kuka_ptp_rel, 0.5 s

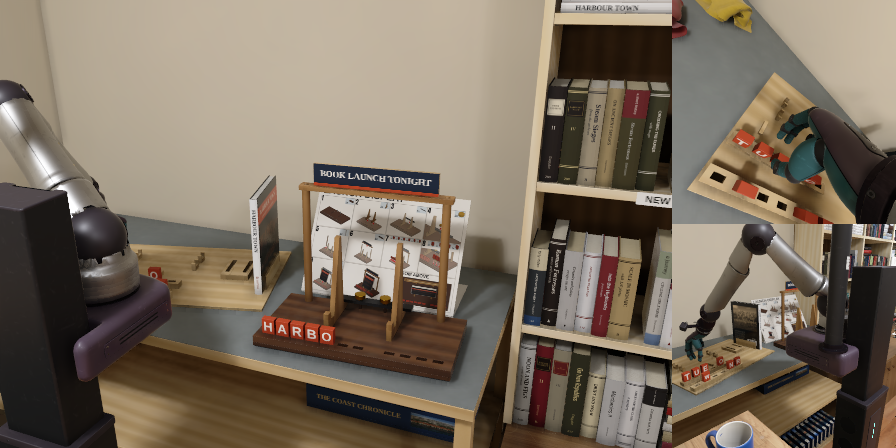R joints -71 52 -35 97 35 9 8, 484 377 110, -4 0 -100, 97 24 -4, 32, tips 15 23 124, 24 70 125, 6 71 125, -10 40 66, -22 40 59. Torso joints 795. Base. Camera -788 -826 802, 86 35 -36, 38 -93 -1

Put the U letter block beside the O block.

PTP_REL {A1 -0.07, A2 2.60, A3 0.64, A4 -0.98, A5 0.34, A6 -1.73, A7 0.88}
GRIP(32.5)
